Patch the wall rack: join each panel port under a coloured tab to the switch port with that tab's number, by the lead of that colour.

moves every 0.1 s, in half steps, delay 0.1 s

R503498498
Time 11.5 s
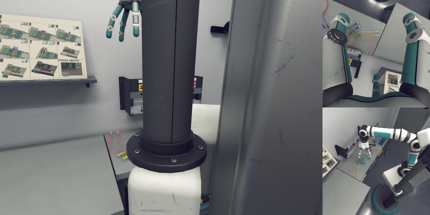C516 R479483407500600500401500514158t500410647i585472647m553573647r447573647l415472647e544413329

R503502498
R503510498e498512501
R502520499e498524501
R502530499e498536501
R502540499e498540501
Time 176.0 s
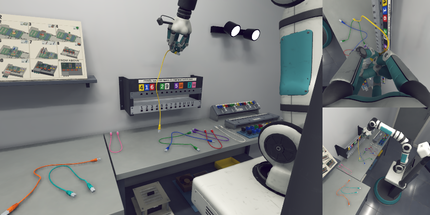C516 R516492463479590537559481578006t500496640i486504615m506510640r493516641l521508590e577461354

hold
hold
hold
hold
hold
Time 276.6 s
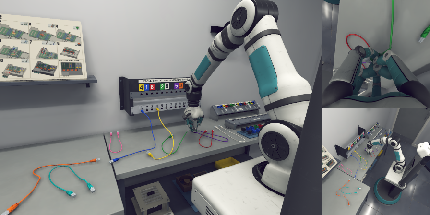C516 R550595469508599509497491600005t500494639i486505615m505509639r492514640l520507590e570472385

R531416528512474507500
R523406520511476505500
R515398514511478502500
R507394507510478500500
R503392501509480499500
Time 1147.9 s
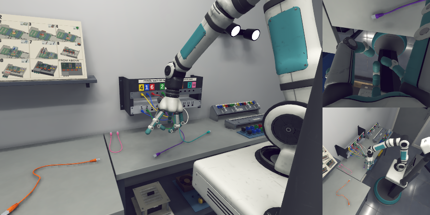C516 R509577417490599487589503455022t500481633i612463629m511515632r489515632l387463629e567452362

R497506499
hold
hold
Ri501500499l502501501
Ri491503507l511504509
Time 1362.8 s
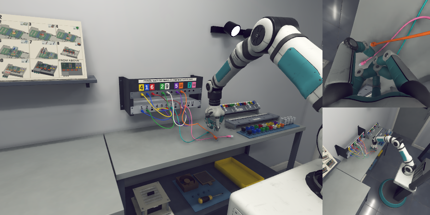C516 R579597473510599500500500600022t500481632i486505615m511516633r489516633l521508590e586484386

hold
hold
hold
hold
hold
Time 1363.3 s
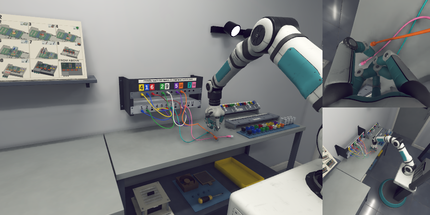C516 R579597473510599500500500600022t500481632i486505615m511516633r489516633l521508590e586484386

hold
hold
hold
hold
hold
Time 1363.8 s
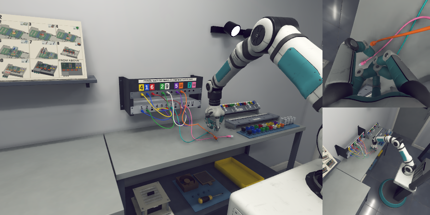C516 R579597473510599500500500600022t500481632i486505615m511516633r489516633l521508590e586484386

hold
hold
hold
hold
hold
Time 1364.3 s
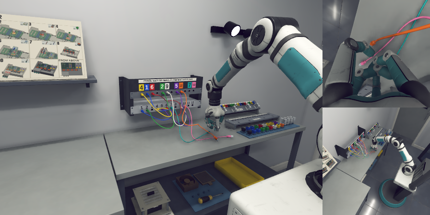C516 R579597473510599500500500600022t500481632i486505615m511516633r489516633l521508590e586484386

hold
R506502494505498514500
R512504489509496528500
R515504487512496535500
R514504488512494535500
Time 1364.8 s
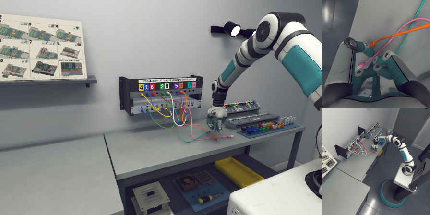C516 R580598472498600504499496600022t500481632i486505615m511516633r489516633l521508590e589481384

R515506490511494534500
R515506490509496535500
R515506490510496537500
R515508490512494535500
R514508488512494535500
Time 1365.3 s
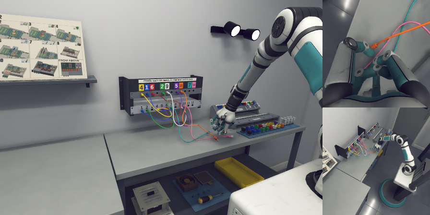C516 R582600470469594512497487599022t500481632i486505615m511516633r489516633l521508590e599478382

R512508489511494534500
R512506489511494534500
R510506490511496534500
R501512494507498522500
R488516501
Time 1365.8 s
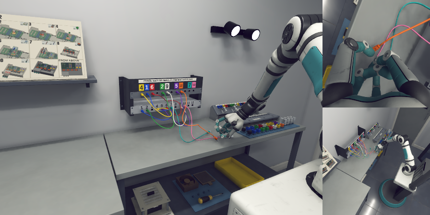C516 R585602468441579518498476597022t500481633i486505615m511516633r489516633l521508590e609482384

R483518504
R485516503
R487514502
R487512502
R489510502
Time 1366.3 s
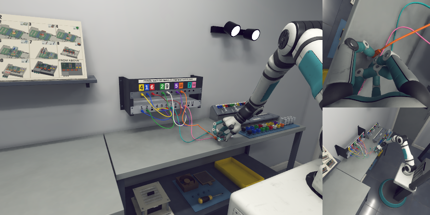C516 R581607469438576519499475597022t500481632i486505615m511516633r489516633l521508590e608486387

R491510501
R493508500
R494506499
hold
hold
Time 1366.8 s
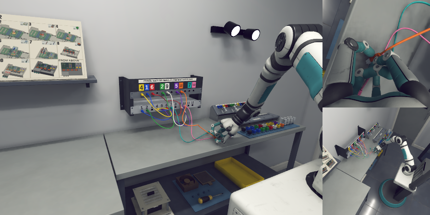C516 R579610470438576519499475597022t500481632i486505615m511516633r489516633l521508590e607488389

hold
Rt500510507m495493501r505493501
Rt500515501
Rt500521492m495493501r505493501
Rt500525481m494492498r504492500
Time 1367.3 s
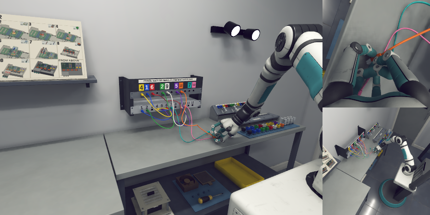C516 R579609470438576519499475597011t500489638i486505615m508511634r491514636l521508590e607488389

Rt500524480m495492498r503491499
Rt500523479m496490497r502487496
Rt500523479m498486495
Rt500522478r504485493
Rt500522478m498484492
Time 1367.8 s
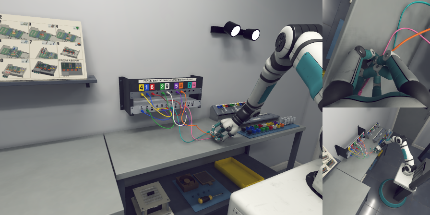C516 R579609470438576519499475597010t500500634i486505615m506516640r490520643l521508590e607488389

hold
hold
R499496498t500516484m498485493
R499492498
R501490497
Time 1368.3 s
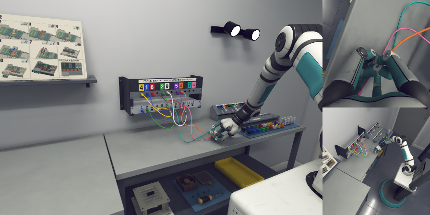C516 R579609470438576519499475597012t500501635i486505615m506517641r490521643l521508590e607488389

R501490497
R501486497
R499480498t500513486m498485492
R500476500
R502476499
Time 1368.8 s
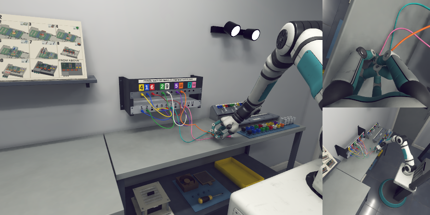C516 R579606470438576519499475597012t500501635i486505615m506517641r490521644l521508590e607486387

R501484497
hold
hold
hold
R497474499504494488500
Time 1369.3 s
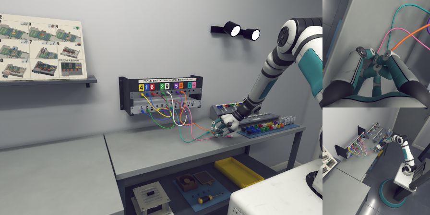C516 R579603470438576519499475597011t500499635i486505615m506516640r490519643l521508590e607484386

R492452498510486476500
R484438498516480470500
R483442497519474470500
R484448498524464479500
R483456497528454488500
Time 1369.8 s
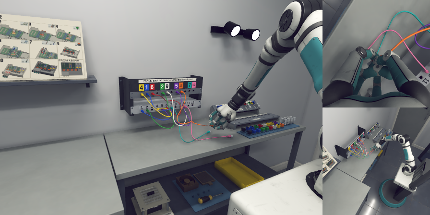C516 R576591470452586520476465591010t500500635i486505615m506516640r490520643l521508590e601475379

R485464496530450494500
R485466496529448500500
R485468496530448501500
R483468497533450499500
R482468495533450499500
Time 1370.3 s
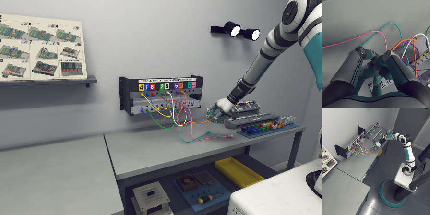C516 R572582469446582520439445558010t500500635i486505615m506516640r490520643l521508590e600471375

R484468494534450501500
R485470496536450500500
R485468496536452500500
R483468497537452501500
R486470497536456503500
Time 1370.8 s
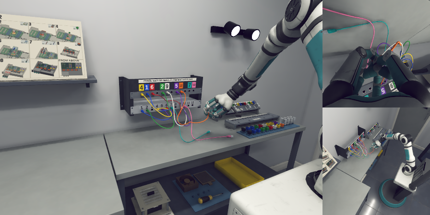C516 R567574469437575519424435506011t500499635i486505615m506516640r490519643l521508590e600469373

R491482497523472501500
hold
R501498497
hold
B501499500
B507495500
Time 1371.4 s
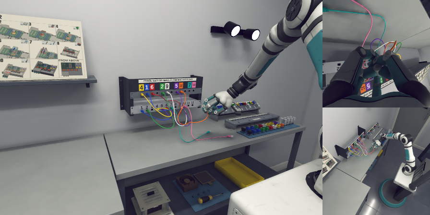C516 R565571468433572518426435484010t500500635i486505615m506516640r490520643l521508590e601469372

B519486500
B530477500
B537472500
B537472500
B531476500
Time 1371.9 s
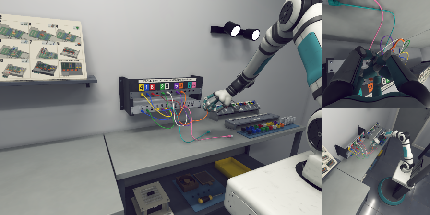C516 R568571482433572518426435484010t500500635i486505615m506516640r490520643l521508590e604469386

B519485500
hold
hold
hold
hold
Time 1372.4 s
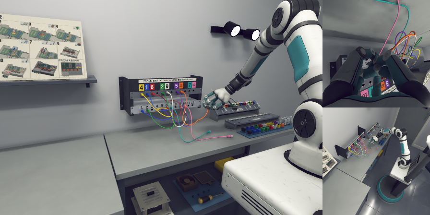C516 R571570493433572518426435484011t500499635i486505615m506516640r490519643l521508590e606468396

R501504504500500500500
hold
hold
hold
R492502513498496501500
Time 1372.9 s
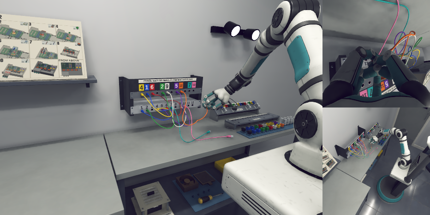C516 R571571493433572518426435484010t500500635i486505615m506516640r490520643l521508590e606469397

R482508527498492504500
R478512535496490505500
R479510533496490505500
R479508533496490505500
R478508532496492505500
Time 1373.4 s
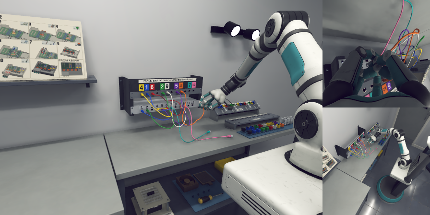C516 R566573499430571512429433481011t500499635i486505615m506516640r490519643l521508590e605476405

R478508532496492505500
R480508531498492504500
R484506523499494503500
R490504514
R494502509
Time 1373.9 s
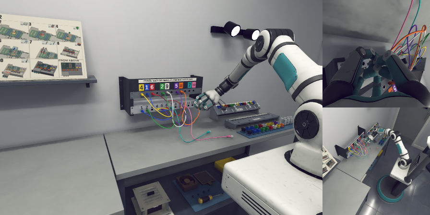C516 R561576508427569504433430478011t500499635i486505615m506516640r490519643l521508590e604487414

R494500509
R494500509
R496502508
hold
hold
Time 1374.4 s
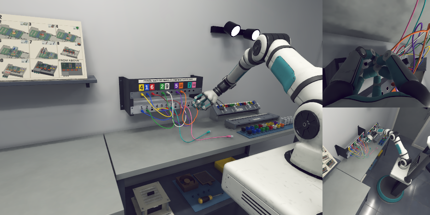C516 R559577511427568504433429478010t500500635i486505615m506516640r490520643l521508590e603490416

R499498498
R499498498
hold
hold
hold
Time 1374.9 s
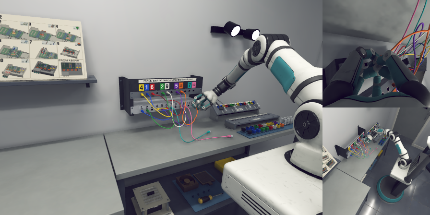C516 R559577511427568504433429478011t500499635i486505615m506516640r490519643l521508590e603491416

R501498502500498500500
R499498506501496502500
R498498508502494503500
R497498507
R499498506501496502500
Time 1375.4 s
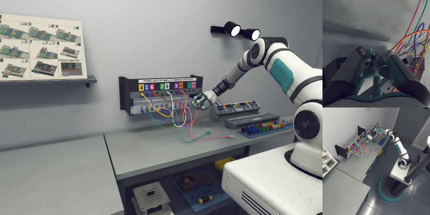C516 R558577512426567502434429475011t500500635i486505615m506516640r490520643l521508590e603493417

R498498504
R498498504
R498498504
R498498501
R497500499
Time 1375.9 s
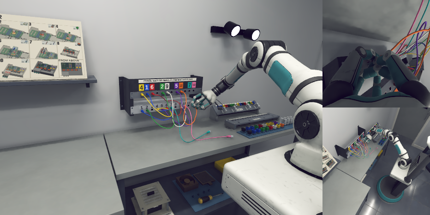C516 R558577514426567501435429474010t500500635i486505615m506516640r490520644l521508590e603496419

hold
R498502497
R498502497
R495502496
hold
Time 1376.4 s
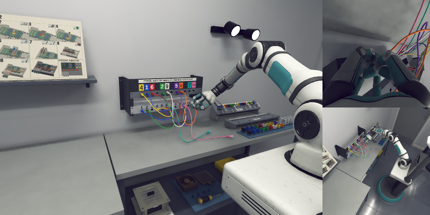C516 R557578514426567501435429474011t500499635i486505615m506516640r490519643l521508590e603496419

R495498496
R495498496
hold
R499498498501498502500
R500498500504496502500
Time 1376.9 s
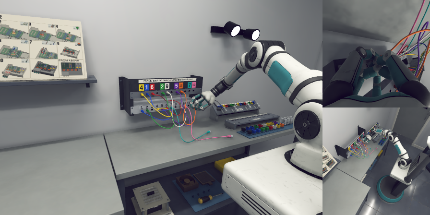C516 R556578514426567501435428474010t500500635i486505615m506516640r490519643l521508590e602496419

R500498500504496502500
R500498500503496501500
R500498500503496501500
R500498500504496502500
R501496502504496502500
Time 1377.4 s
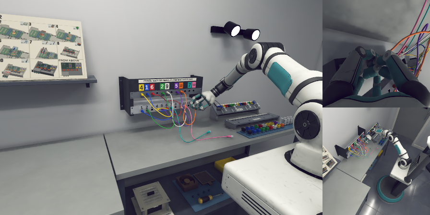C516 R556578514425566501437428470010t500500634i486505615m506516640r490519643l521508590e602497419

R503496501504496502500
R504496502504496502500
R504496502504498502500
R504496502504498502500
R504494502504496502500
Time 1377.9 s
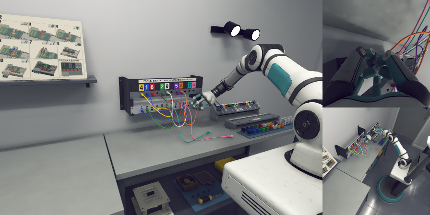C516 R556578515423564500440428465011t500499635i486505615m506516640r490519643l521508590e603499420

R504494502504496502500
R505494504504498502500
R504494502504498502500
hold
hold
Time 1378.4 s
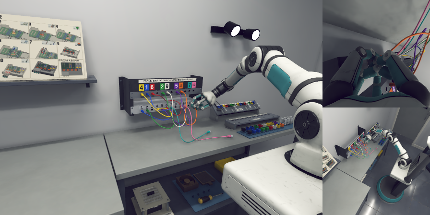C516 R557578515422563499442428461011t500500635i486505615m506516640r490520644l521508590e603500421

hold
hold
R502494503501502502500
R505494504502502503500
R506492506
R506492506504502502500
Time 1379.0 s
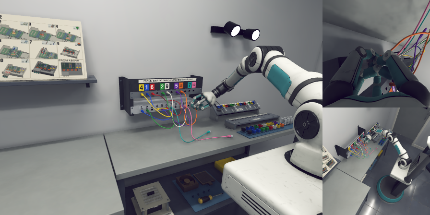C516 R557578515422562499443428461011t500499635i486505615m507516640r490520644l521508590e604500421

R506492506504502502500
R506490506502502503500
R506490506502504503500
R506490506
R506488506501508502500
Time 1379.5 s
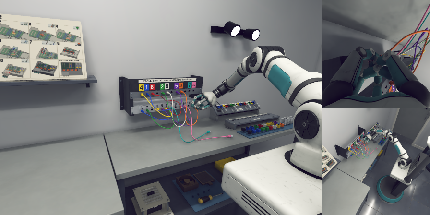C516 R557578515421561500444427460011t500499635i486505615m508515640r491521644l521508590e604500421

R505486504498510501500
R505486504498510501500
R504486507498510501500
R503486508498510501500
R503484508498512501500
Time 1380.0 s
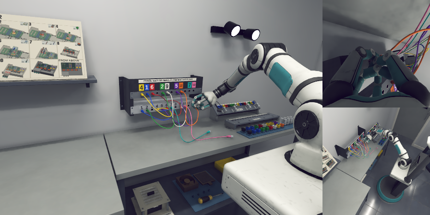C516 R558577515420560505442426465011t500499635i486505615m508515640r492521644l521508590e604498420

R504484509497512499500
R504482509499512498500
hold
hold
hold
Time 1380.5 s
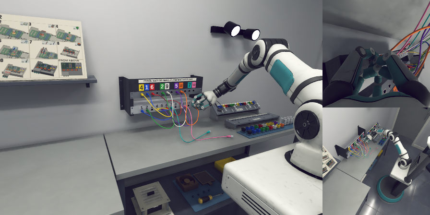C516 R558577515422562508439426471010t500498636i486505615m509514640r493520643l521508590e604494418

R504488509
R503490508501502502500
R503490505
R502492503
R503494501500500500500
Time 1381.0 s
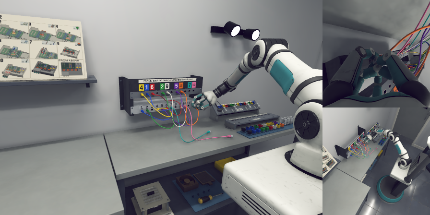C516 R557577515422562508439426471010t500498636i486505615m509514640r493520643l521508590e604494418

R502494499
hold
hold
hold
R502496499
